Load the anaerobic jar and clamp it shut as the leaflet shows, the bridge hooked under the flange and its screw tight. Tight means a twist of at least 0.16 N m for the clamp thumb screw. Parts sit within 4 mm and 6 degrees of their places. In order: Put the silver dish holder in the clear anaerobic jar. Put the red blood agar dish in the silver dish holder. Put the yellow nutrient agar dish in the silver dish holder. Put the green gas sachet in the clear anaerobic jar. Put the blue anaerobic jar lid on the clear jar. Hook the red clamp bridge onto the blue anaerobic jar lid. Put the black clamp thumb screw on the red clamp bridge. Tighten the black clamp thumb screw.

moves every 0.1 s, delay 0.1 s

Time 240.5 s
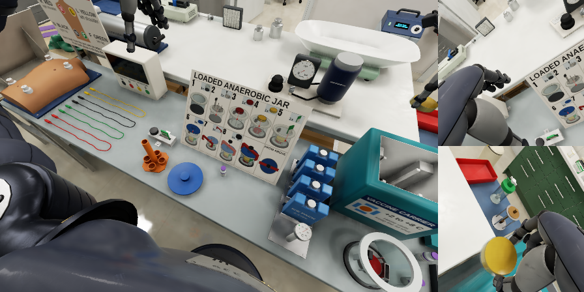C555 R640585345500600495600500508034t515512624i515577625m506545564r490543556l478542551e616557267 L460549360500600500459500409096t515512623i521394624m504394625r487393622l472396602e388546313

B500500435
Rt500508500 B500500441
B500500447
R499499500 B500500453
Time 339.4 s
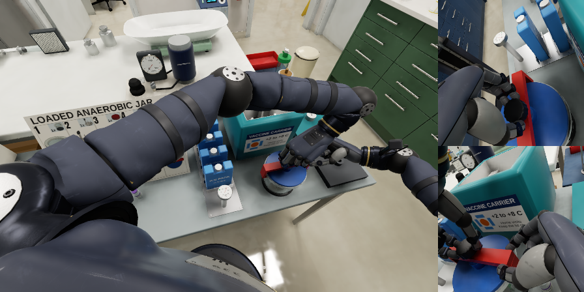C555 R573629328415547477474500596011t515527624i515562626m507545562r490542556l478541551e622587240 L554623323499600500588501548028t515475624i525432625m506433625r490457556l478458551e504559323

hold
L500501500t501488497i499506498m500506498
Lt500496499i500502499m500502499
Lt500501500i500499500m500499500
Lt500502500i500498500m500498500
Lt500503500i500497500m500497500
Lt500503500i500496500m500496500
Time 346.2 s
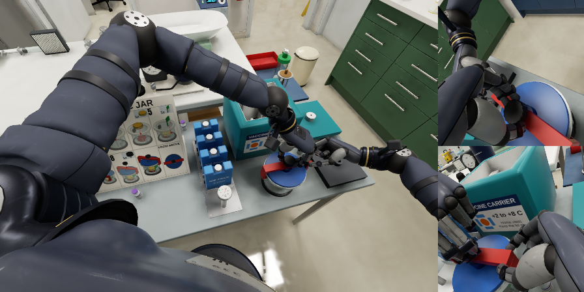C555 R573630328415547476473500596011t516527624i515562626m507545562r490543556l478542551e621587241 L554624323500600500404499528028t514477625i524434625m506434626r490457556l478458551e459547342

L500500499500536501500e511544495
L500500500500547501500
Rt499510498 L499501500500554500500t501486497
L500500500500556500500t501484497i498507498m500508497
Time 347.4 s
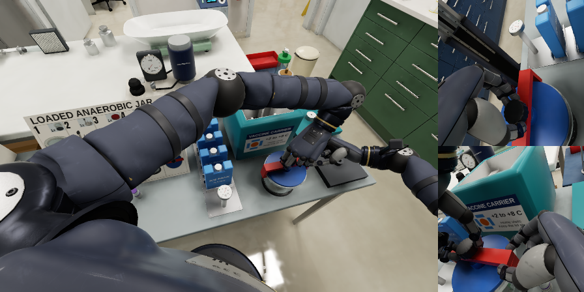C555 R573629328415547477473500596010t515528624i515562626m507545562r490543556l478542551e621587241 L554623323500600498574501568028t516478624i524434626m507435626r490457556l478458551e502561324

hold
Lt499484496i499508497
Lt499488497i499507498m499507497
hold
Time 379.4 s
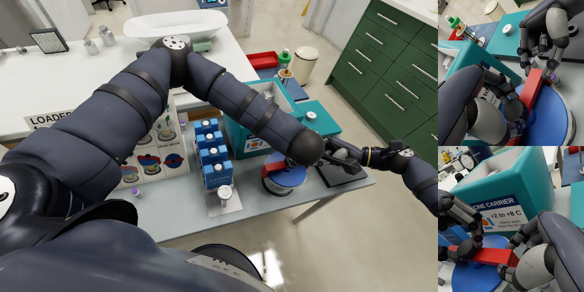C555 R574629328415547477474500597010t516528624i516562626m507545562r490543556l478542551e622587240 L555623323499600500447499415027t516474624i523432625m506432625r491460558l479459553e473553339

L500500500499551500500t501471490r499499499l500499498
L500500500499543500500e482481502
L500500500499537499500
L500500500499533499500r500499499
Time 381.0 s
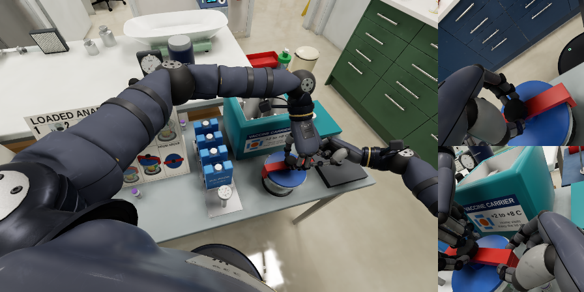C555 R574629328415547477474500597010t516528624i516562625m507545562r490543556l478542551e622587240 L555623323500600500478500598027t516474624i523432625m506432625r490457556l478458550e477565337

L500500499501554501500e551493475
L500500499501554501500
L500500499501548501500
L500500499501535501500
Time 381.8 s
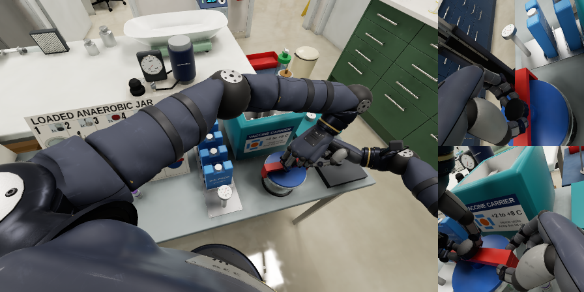C555 R574629328415547477474500597011t516526624i515561625m507545562r490543556l478542551e622587240 L555623323500600499583500555026t521474624i523432625m505434625r490457556l478458550e504561323

hold
hold
L500500499501507500500t489472489i499516495
L500500499501512500500
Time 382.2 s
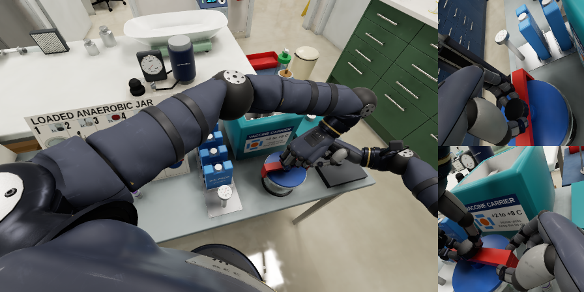C555 R574629328415547477474500597011t516526624i515561625m507545562r490543556l478542551e622587240 L555623323499600499587501549026t521474624i523432625m505434625r490457556l478458550e504560322

L500500499500510500500
hold
Lt487472489
hold
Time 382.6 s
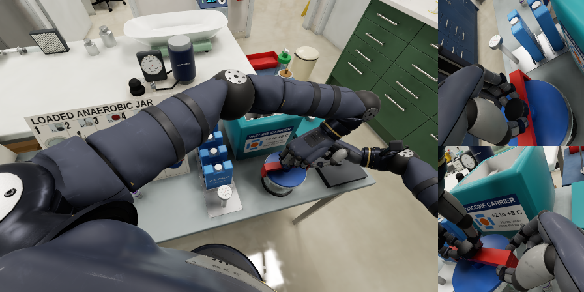C555 R574629328415547477474500597011t516526624i516560625m507545562r490543556l478542551e622587240 L555623323500600499592501540026t521474624i524432625m505434625r490457556l478458550e505560322

Lt495479494i499511497m501509497
Lt496493498i500504499m501503499
Lt500501500i500499500m500499500
L500500500t499502500i500498500m500498500
Lt498503500i499497500m499496500
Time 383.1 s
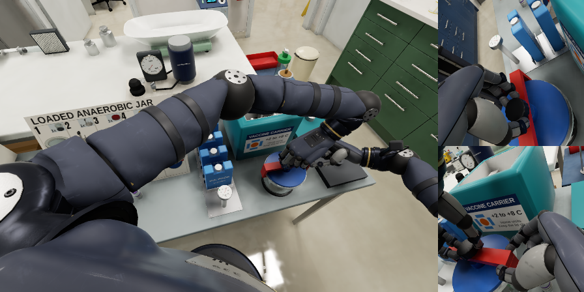C555 R574629328415547477474500597011t516526624i516561625m507545562r490543556l478542551e622587240 L555623322500600499592501540028t522475624i525431625m505433625r490457556l478458550e505560322

Lt499503500i500496500m500496500
Lt496507500i500493500m500492500r500502503l500502504
Lt495506500i500496500m501494500r500503504l500501503
Lm501496500r500502506l501502505
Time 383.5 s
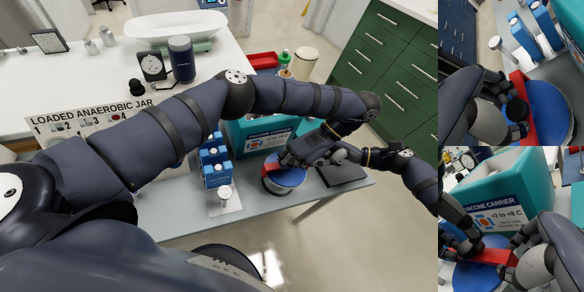C555 R574629328415547477474500597011t516527624i515561625m507545562r490543556l478542551e622587240 L555623322500600500592501539041t519481624i524424625m505426625r490458558l478459553e505560322

Lt497501500m501498500l500501502
Ll500500502
Rt498510497 Lr500500502l500500502
Lr500500502
Lr500500502l500500502
Lr500500502l500500502
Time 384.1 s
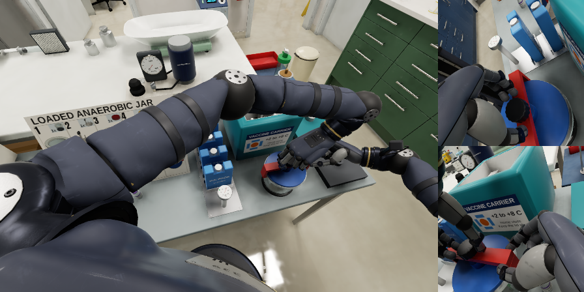C555 R574629328415547477474500597010t516527624i515562625m507545562r490543556l478542551e622587240 L555623323499600500592501539045t515484624i524423625m506423625r490460564l478460557e505560322

hold
hold
Ll501501501
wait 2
Rt499505499i501496499
Rt500499500i500499500
Rt500498500i500501500
Rt500497500i500503500
Rt500497500i500504500
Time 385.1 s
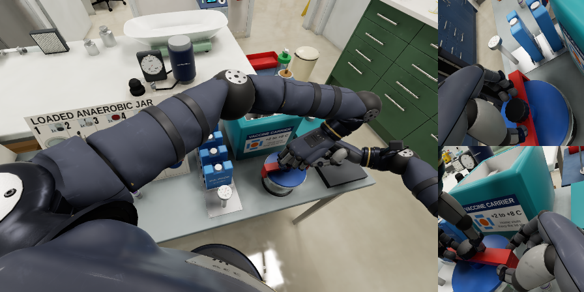C555 R574629328415547477474500597012t516526624i515563626m507545562r490543556l478542551e622587240 L555623323499600500592501539045t515483624i524423625m506423625r490460566l479461560e505560321

Rt500493500i500510500m500500502r500499502l500499501
Rt500495500m500499506r500498504l501498505
Ri500506500m499500507r500499503l500499503
Rm499500506r500499506l501498503
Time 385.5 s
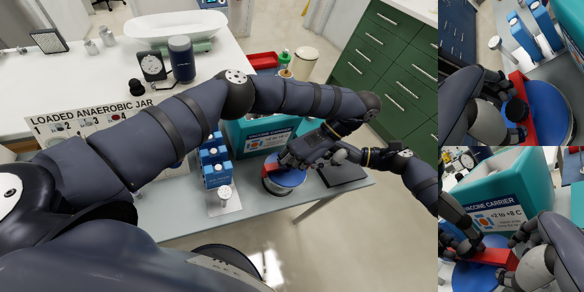C555 R574630328415547477474500597023t516520624i515572626m507544565r490542558l478541553e622587240 L555623323499600500592501539045t515483624i524423625m506423625r490460566l479461560e505560321

Rm500500506r500499505l501498503
R505499501r500499505l501499504 L499496500
R514499504m500500503 L499488500
R520491506 L500477501e500483503
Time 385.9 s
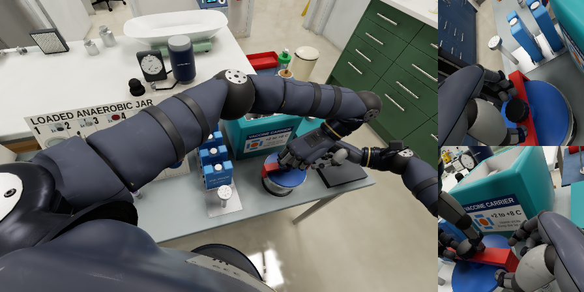C555 R574629328415547477474500597024t516519624i515574626m507544573r490540565l479539558e622587240 L555623322499600500592501539045t515483624i524423625m506423625r490460566l479461560e505560322

R520479506l500500501 L501468500e498475503
R517471504e504494501 L500466499e499471502
R512472503e506485501 L500470499e500474500
R507481501 L500480500e500482499
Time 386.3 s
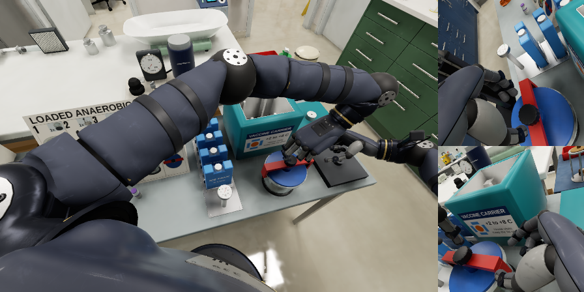C555 R582621331415547477474500597025t516519624i515574626m506544574r490540566l479539559e622584242 L555610322500600500592500539045t515483624i524423625m506423625r490460566l479461560e504550323

R504491501t499500500 L500492500e499492499
hold
hold
hold
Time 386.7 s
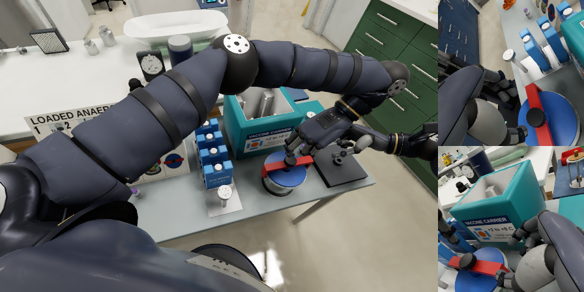C555 R585617331415547477474500597025t515519624i515574626m506544574r490540566l479539559e624581242 L555605323500600500592500539045t515483624i524423625m506423625r490460566l479461560e504545323

hold
hold
hold
hold
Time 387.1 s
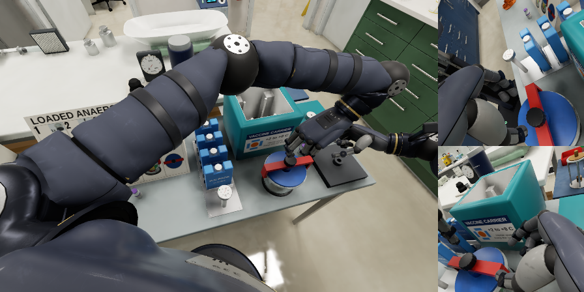C555 R585617331415547477474500597025t515519624i515574626m506544574r490540566l479539559e624581242 L555606323500600500592500539045t515483624i524423625m506423625r490460566l479461560e504545323

hold
hold
hold
hold
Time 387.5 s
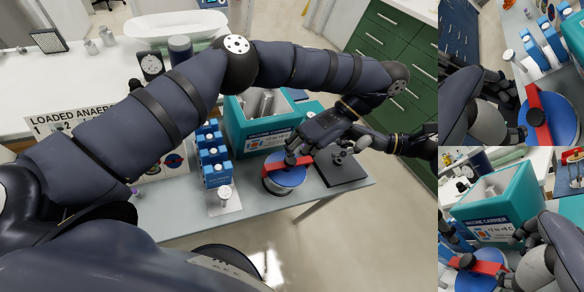C555 R584617331415547477474500597025t515519624i515574626m506544574r490540566l479539559e624581242 L555606323500600500592501539045t515483624i524423625m506423625r490460566l479461560e504545323

done
